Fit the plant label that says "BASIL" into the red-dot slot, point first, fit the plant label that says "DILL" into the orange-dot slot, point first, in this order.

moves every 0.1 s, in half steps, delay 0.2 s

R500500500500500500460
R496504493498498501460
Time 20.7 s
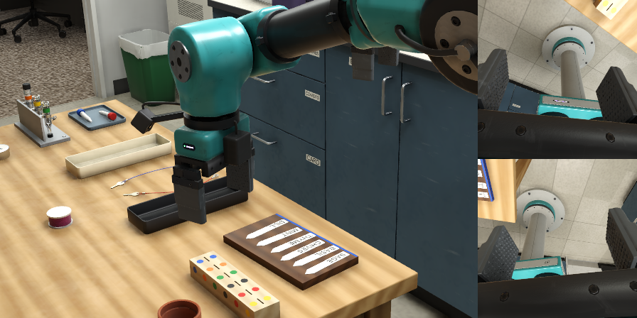C523 R557609598501600500556500583094 L487614478501600500557500583094

R490512479497492503460
R484522469497484505460
R479528463495474510460
R478532459492468512460
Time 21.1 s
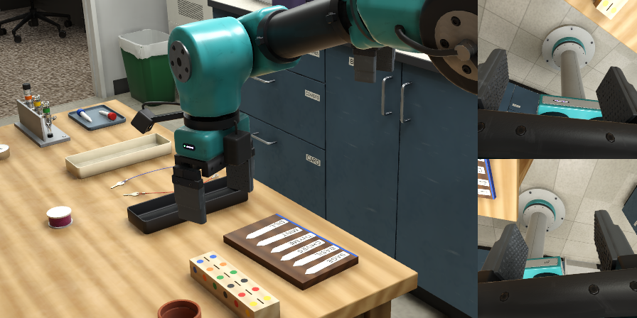C523 R555611594499600498551502586062 L487614478501600500557500582094

R478534459492468512460
R479536460493468514463
R478538459493468514500
R478538459495468515500
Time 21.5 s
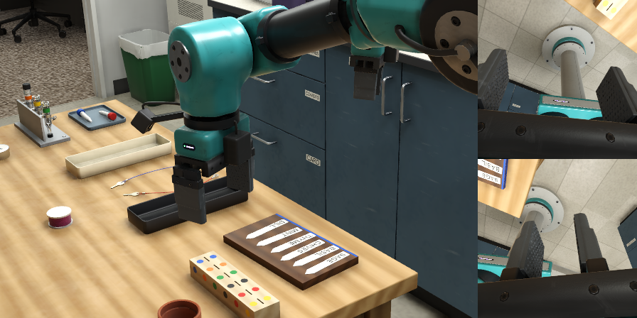C523 R550619585491599491529511595026 L487614478501600500557500582094

R478540459495468515500
R479540457496468517500
R478542456496468517500
R479542457496470517500
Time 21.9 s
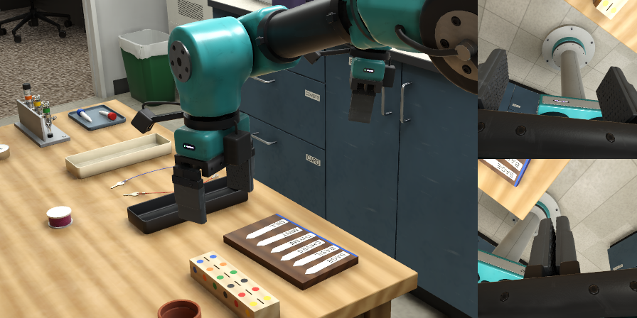C523 R545628575482597484503517599004 L487614478501600500557500582094

R478544456497470518500
R479546454498468520500
R478546456501470520500
R478548456501472520500
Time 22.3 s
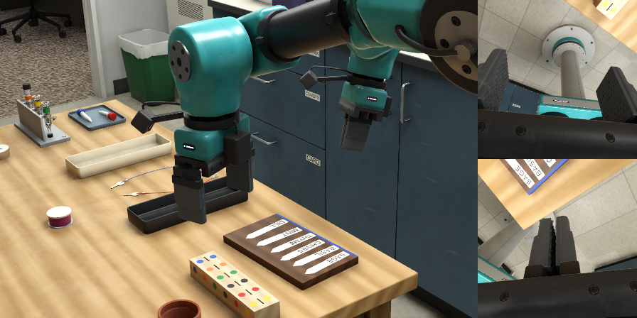C523 R541637566474594477477518596004 L487614478501600500557500582094

R478550453503472519500
R478552453504470520500
R478550453505470522500
R481546459507476520500
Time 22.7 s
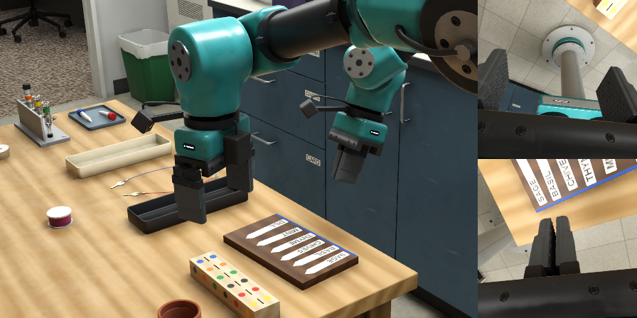C523 R536648555466590472455510589004 L487614478501600500557500582094

R484538466507480515500
R490526479505488509500
R492516488
R496506495501498502500
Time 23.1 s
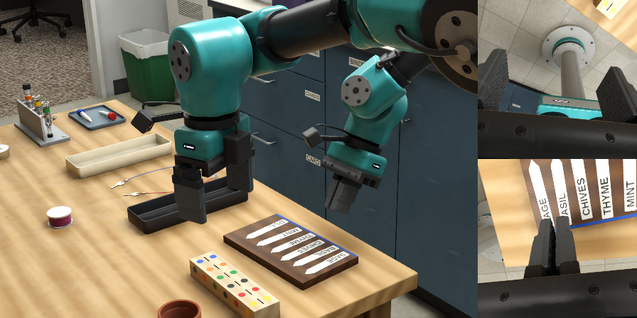C523 R532657548460587470441501581004 L487614478501600500557500582094

hold
hold
R497502500
R484512490
R467524480
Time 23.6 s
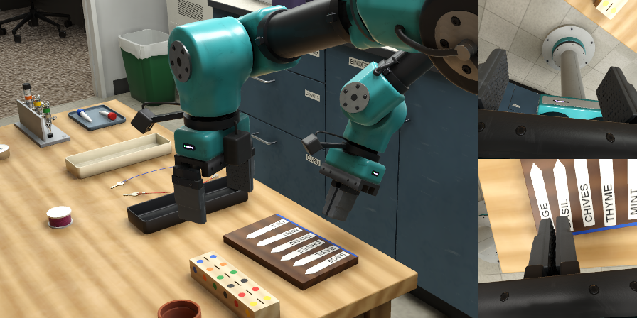C523 R532657547460587471440500580004 L487614478501600500557500582094

R451536471
R442542466
R447540469
R461532476
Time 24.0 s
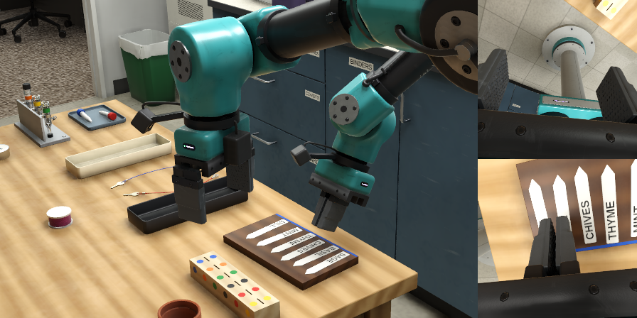C523 R524663543460587470440500580004 L487614478501600500557500582094

R477522485
R488516492
R496508498
hold
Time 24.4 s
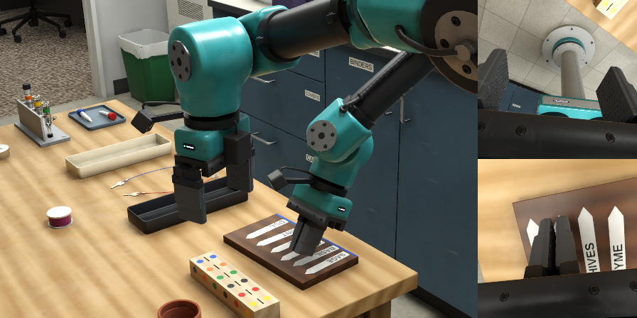C523 R517670538460587471440500580004 L487614478501600500557500582094

hold
R500500500
hold
R500504500
R500510500
R500512500
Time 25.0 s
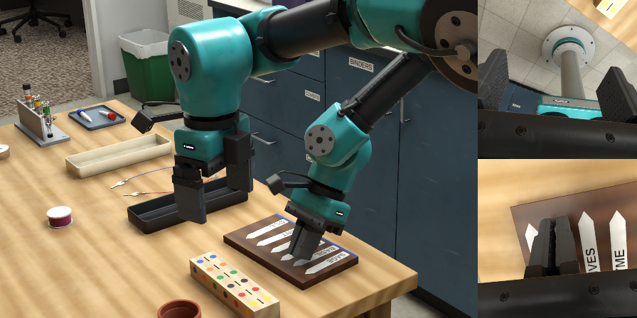C523 R516670538460587471441500580004 L487614478501600500557500582094

R500512500
R500500500
hold
hold
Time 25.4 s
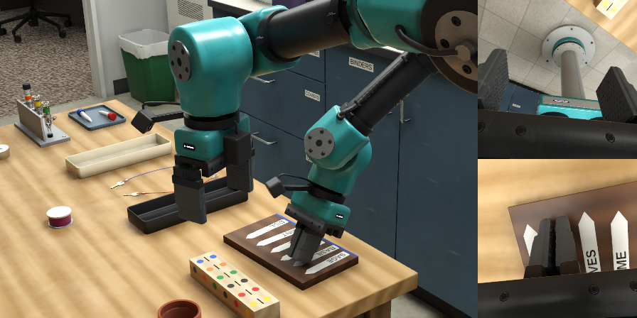C523 R516672538460587471441500580004 L487614478501600500557500582094

hold
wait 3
R503502503
R507502505
R511504509
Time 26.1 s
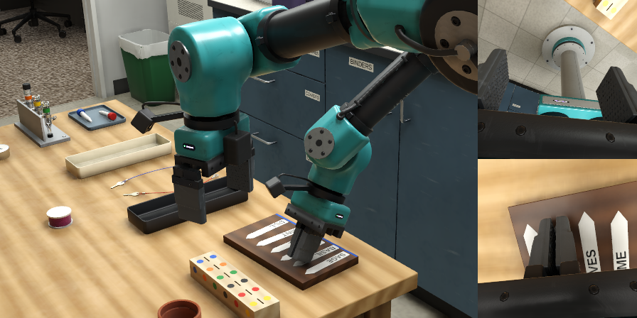C523 R516672538460587471441500580004 L487614478501600500557500582094

R513502510
R515502511
R516502510
R518502511
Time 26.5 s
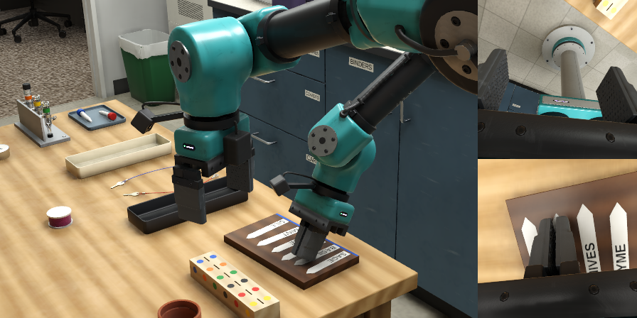C523 R519672540460587471441500580004 L487614478501600500557500582094

R516502513
R513502512
R515502511
R516502510
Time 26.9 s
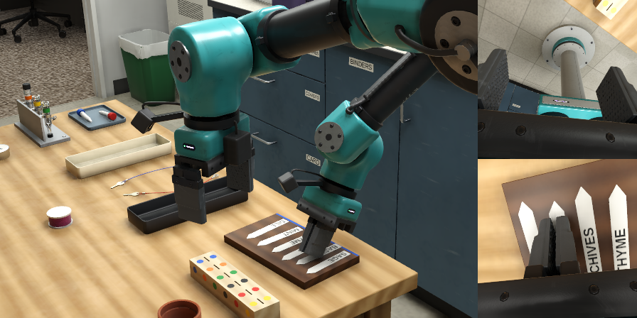C523 R522672543460587470441500580004 L487614478501600500557500582094

R515502511
R515500511
R516502513
R516502513
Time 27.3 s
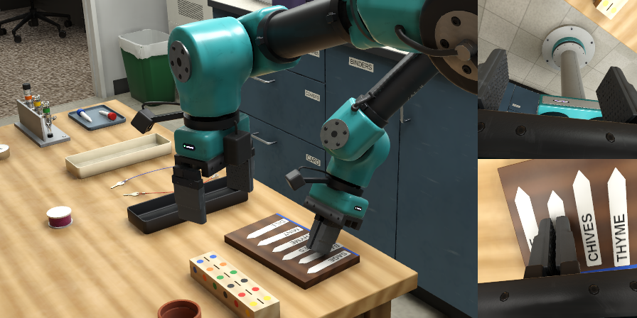C523 R526672545460587470441500580004 L487614478501600500557500582094

R515502511
R516502510
R515502511
R513502510
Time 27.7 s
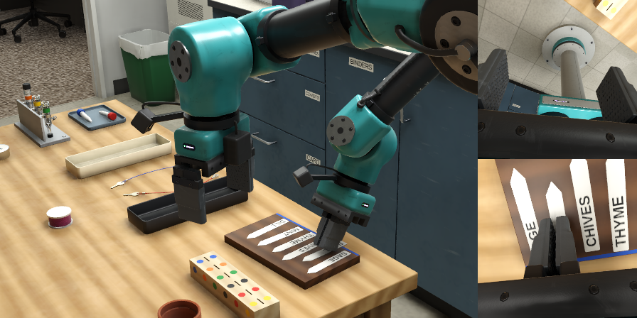C523 R529672547460587471441500580003 L487614478501600500557500582094

R512502508
R508502506
R504502505
R501502502
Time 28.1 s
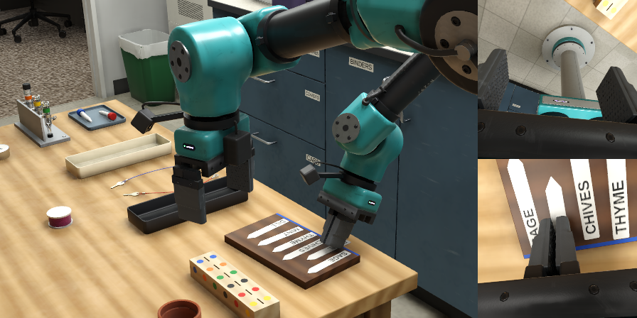C523 R531672549460587471441500580004 L487614478501600500557500582094

hold
hold
hold
R500494500
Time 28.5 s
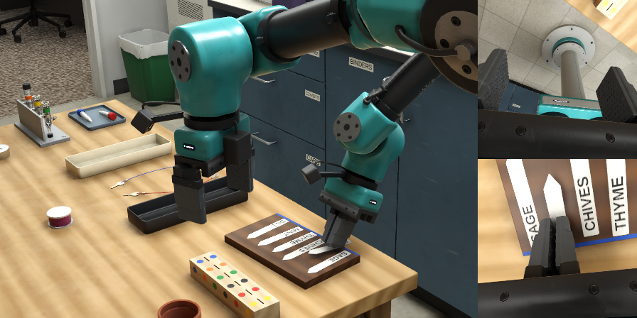C523 R532672549460587470441500580003 L487614478501600500557500582094

R499488498
R490484495500498500500
R481486490500496500500
R473496484500496500500
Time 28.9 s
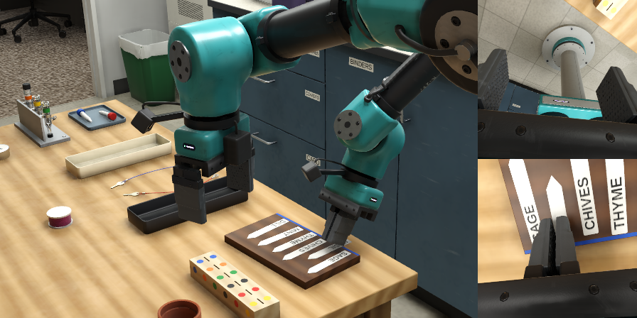C523 R531670549460587470440500580004 L487614478501600500557500582094

R473508481500496500500
R481510487
R490508495
R497506500
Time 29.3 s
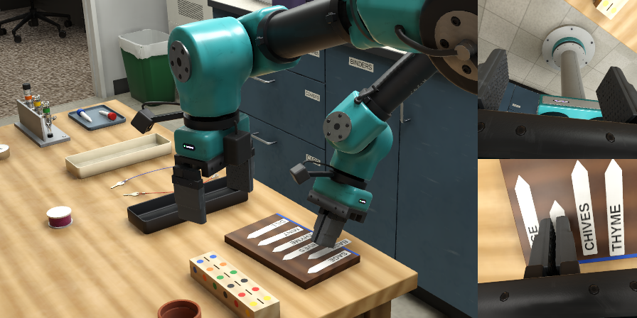C523 R526670546461587469438500578004 L487614478501600500557500582094

R500506500
hold
hold
hold
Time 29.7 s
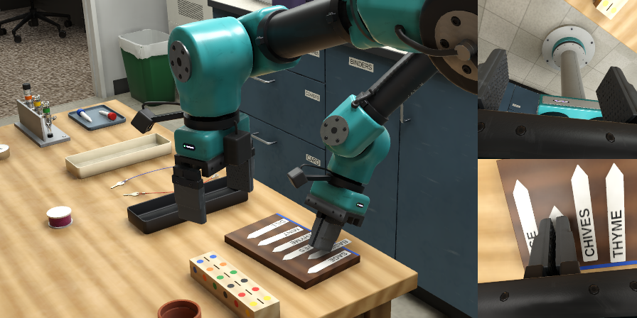C523 R526671546461587469438500578004 L487614478501600500557500582094

R501500502
R505502503
R508502506
R511502509
R515504511
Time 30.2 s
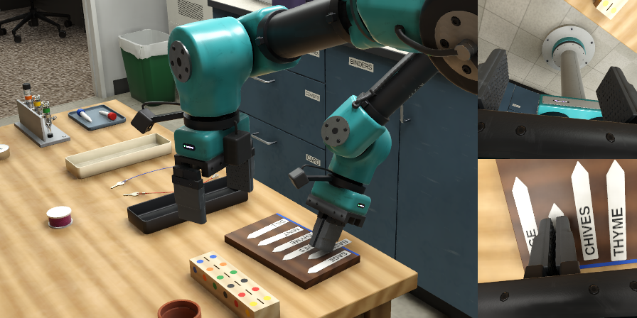C523 R527672546461587469438500578004 L487614478501600500557500582094

R516504513
R515506511
R513504510
R512504508
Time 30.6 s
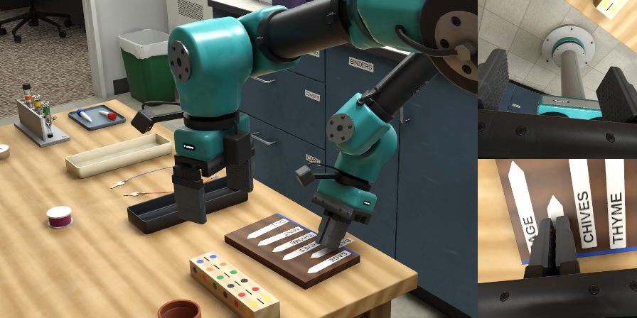C523 R530672549461587469438500579004 L487614478501600500557500582094

R508502506
hold
hold
R500502500
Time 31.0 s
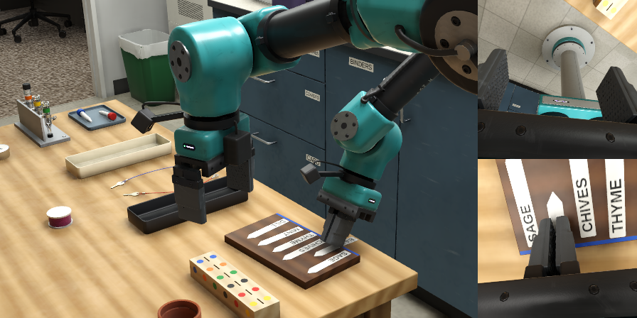C523 R531672550461587469438500579004 L487614478501600500557500582094

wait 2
R503496503502500499523
R509490508502500496500
R521488516508502491500
R532492525511502485500
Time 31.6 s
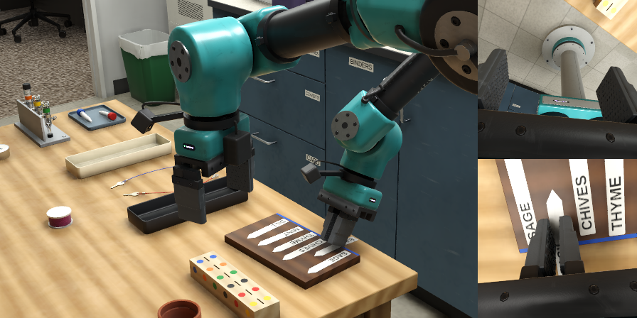C523 R532671551462587470438500579018 L487614478501600500557500582094

R533500527513502484500
R531510524511502485500
R519520513506500492500
R507526505503500497500
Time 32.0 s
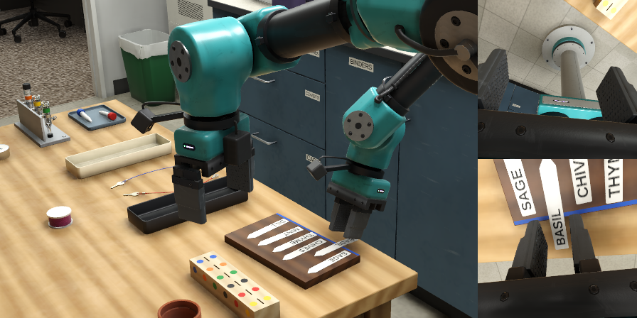C523 R539671556472593478439500579027 L487614478501600500557500582094

R501522502
R501514502
hold
hold
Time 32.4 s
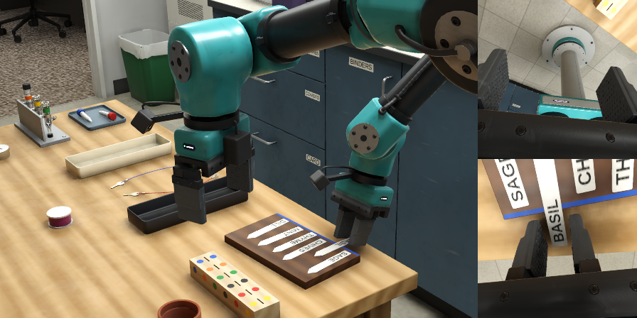C523 R540675557473594479439500579027 L487614478501600500557500582094

R500500500500500500486
hold
hold
hold
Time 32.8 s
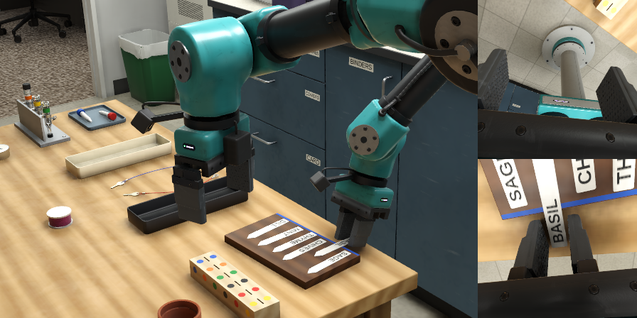C523 R540675557473594479439500579016 L487614478501600500557500582094

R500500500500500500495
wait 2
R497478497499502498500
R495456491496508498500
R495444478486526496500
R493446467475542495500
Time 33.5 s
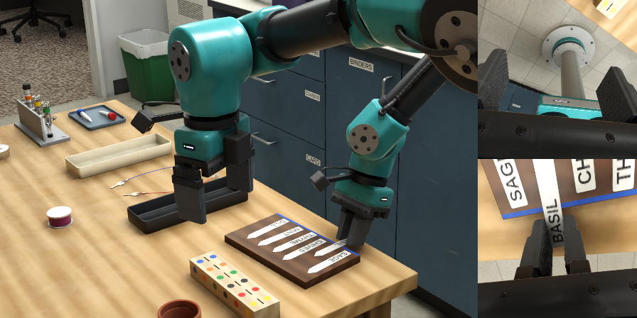C523 R540672557473594479440501580015 L487614478501600500557500582094

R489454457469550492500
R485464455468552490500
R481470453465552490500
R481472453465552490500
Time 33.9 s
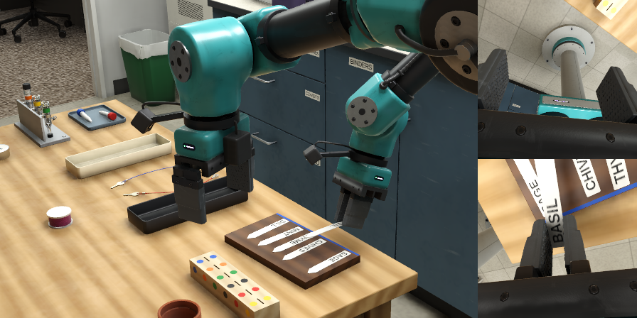C523 R538662549470591472469519593015 L487614478501600500557500582094

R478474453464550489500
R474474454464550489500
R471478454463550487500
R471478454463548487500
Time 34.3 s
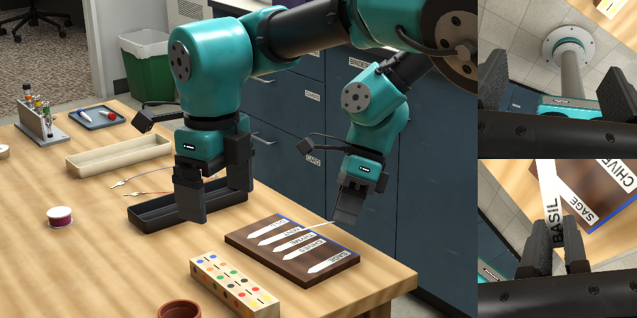C523 R533656539464585462509544589015 L487614478501600500557500582094

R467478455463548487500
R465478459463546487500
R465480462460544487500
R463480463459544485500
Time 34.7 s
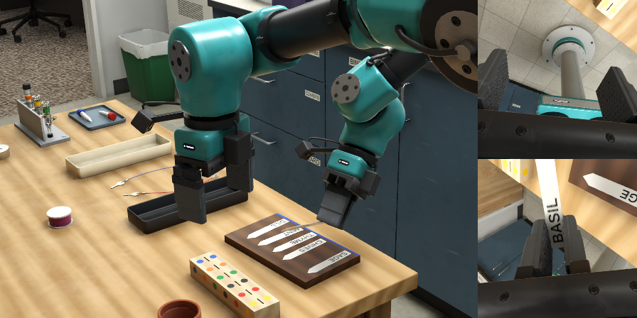C523 R527651529457578454544563564015 L487614478501600500557500582094

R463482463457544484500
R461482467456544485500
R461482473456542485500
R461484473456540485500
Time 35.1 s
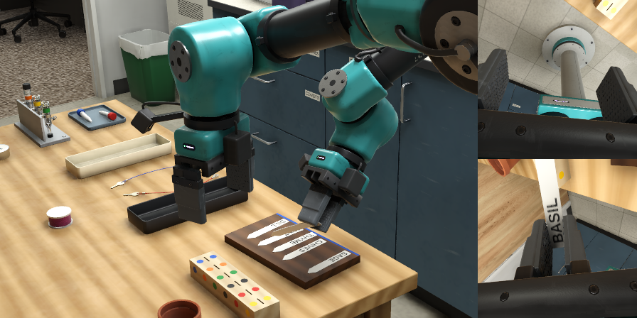C523 R519647520449568448567570524015 L487614478501600500557500582094

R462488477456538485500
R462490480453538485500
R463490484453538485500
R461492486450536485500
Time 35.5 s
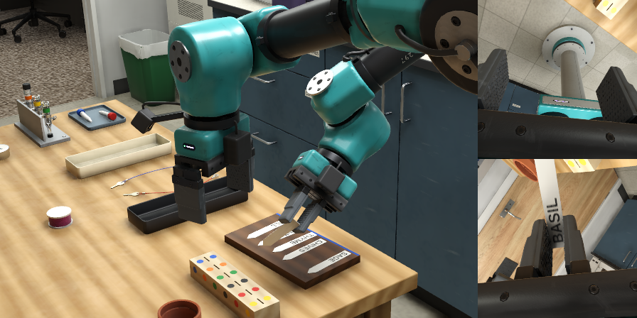C523 R510643515440557444576561479015 L487614478501600500557500582094

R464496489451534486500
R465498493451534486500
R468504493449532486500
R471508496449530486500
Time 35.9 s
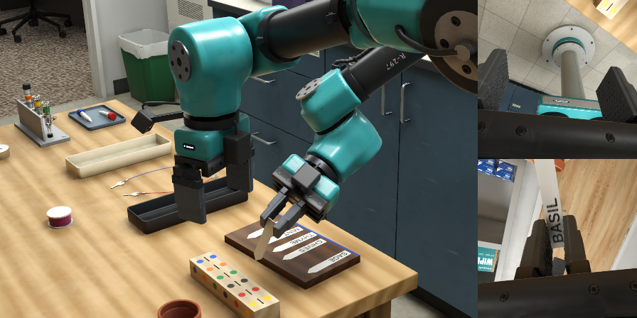C523 R502642512430544444571537440015 L487614478501600500557500582094

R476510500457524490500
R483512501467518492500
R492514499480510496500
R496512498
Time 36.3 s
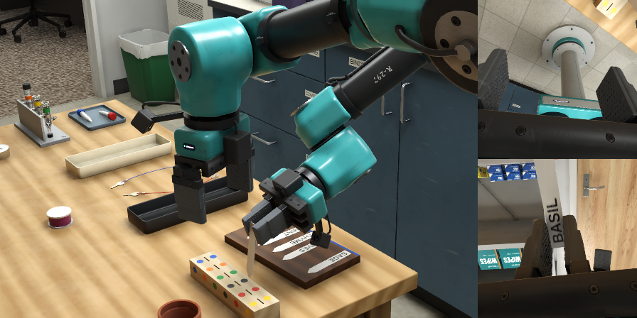C523 R496644511422532446559505419015 L487614478501600500557500582094

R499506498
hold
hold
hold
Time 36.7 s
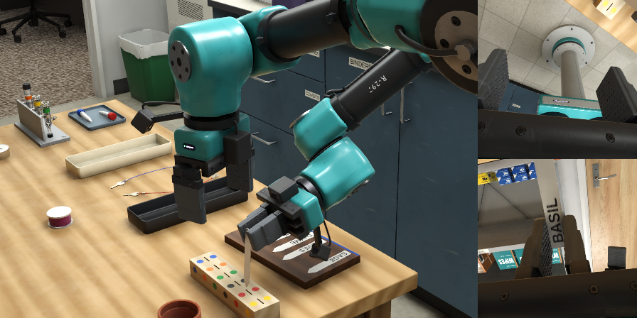C523 R495646511421530446556500417015 L487614478501600500557500582094

R496504495508500491500
R493508495513500484500
R495504497509500489500
hold
R500498500502500499500
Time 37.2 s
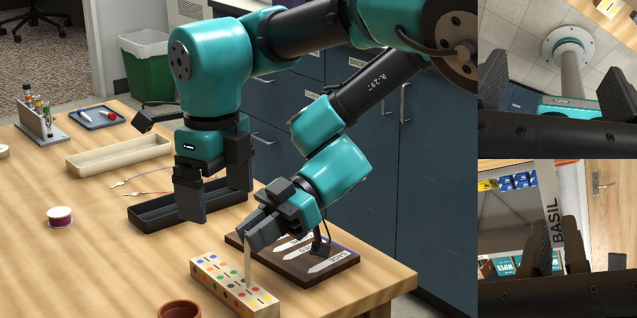C523 R494647510424538448557501418015 L487614478501600500557500582094

hold
R500500500
hold
hold
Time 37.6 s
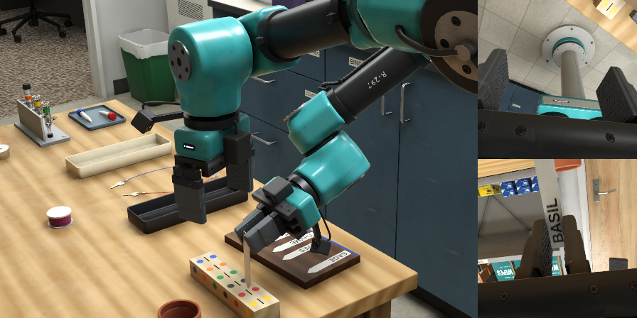C523 R494647510424539448556501417015 L487614478501600500557500582094

hold
R500502500
hold
R501504502
R501504502
R500504500
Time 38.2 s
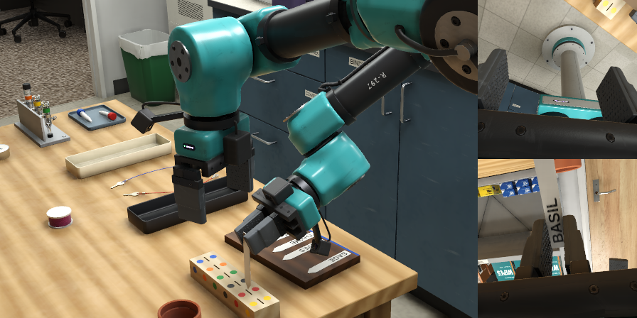C523 R494647510424539448556501417015 L487614478501600500557500582094

hold
hold
hold
R500502500
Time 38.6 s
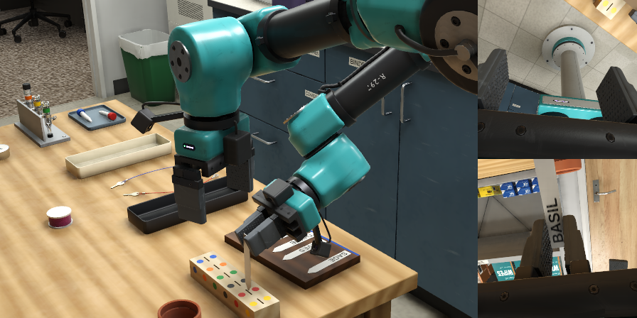C523 R494648510424539448556501417015 L487614478501600500557500582094

hold
R500504500
R500504500
R500506500
R500508500
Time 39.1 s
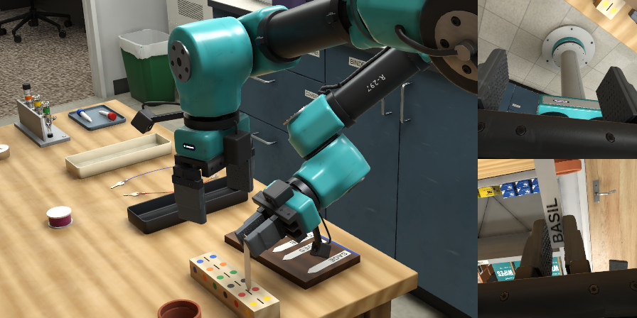C523 R494648510424539448556501417015 L487614478501600500557500582094

hold
hold
hold
R500504500
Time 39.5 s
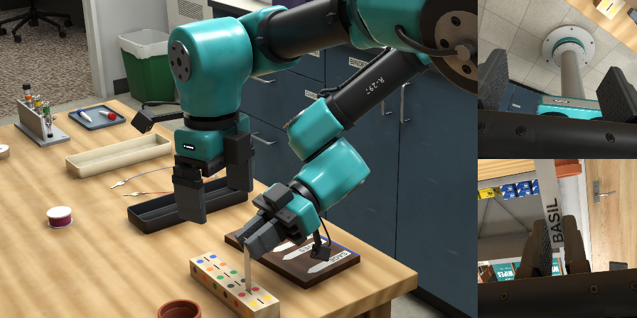C523 R494649510424539448556501417015 L487614478501600500557500582094

R498508501
R498512501
R500512500499502498500
R501510502
R501510502
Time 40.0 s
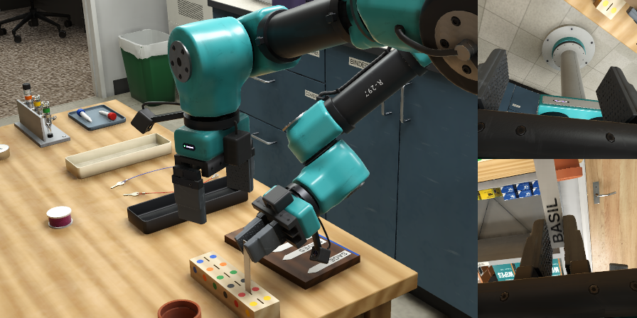C523 R494651510424539448556501417015 L487614478501600500557500582094

R500512500
R499512498
R498512501
R500512500
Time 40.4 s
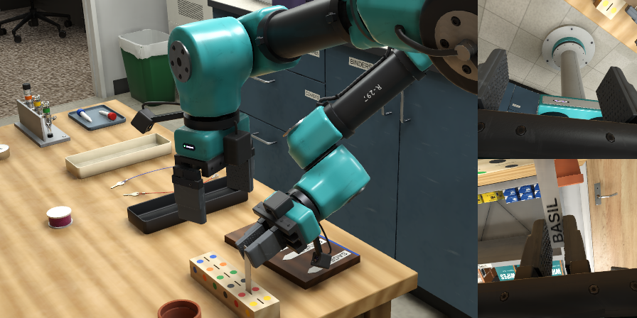C523 R494654510424539449556500417015 L487614478501600500557500582094

R500512500
R500512500
R500514500
R500500500
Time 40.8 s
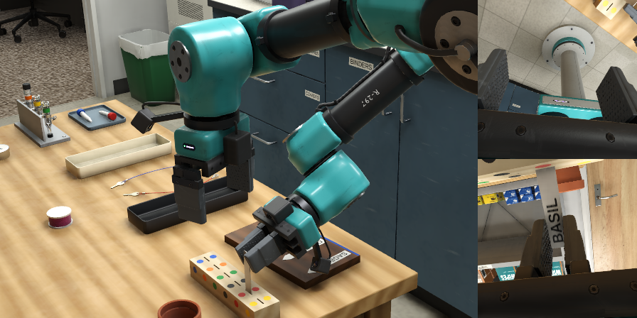C523 R494655510423539449556500417015 L487614478501600500557500582094

hold
hold
hold
hold
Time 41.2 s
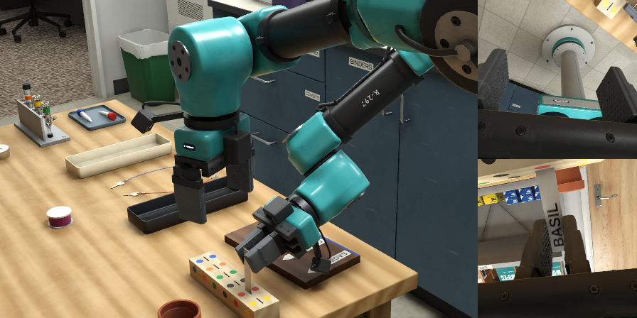C523 R494655510424539449556500417015 L487614478501600500557500582094

hold
R500502500
R500504500
R500506500
R500506500
R500504500
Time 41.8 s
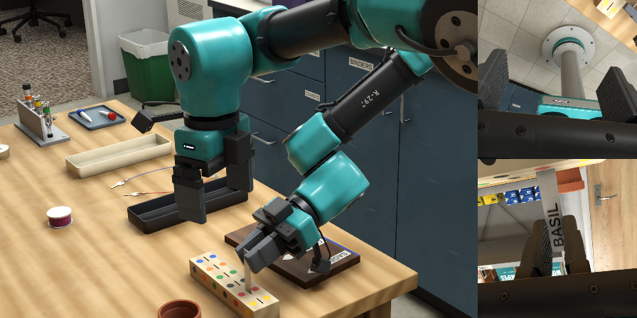C523 R494656510424539449556500417015 L487614478501600500557500582094

R500504500
hold
hold
R500506500500500500490
hold
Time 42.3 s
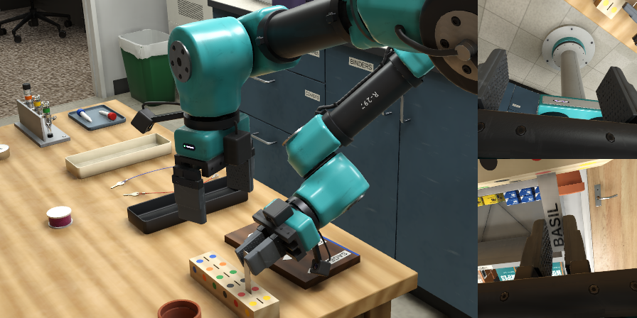C523 R494656510423539449556500417015 L487614478501600500557500582094

hold
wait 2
R500508500
R500510500
R501512502
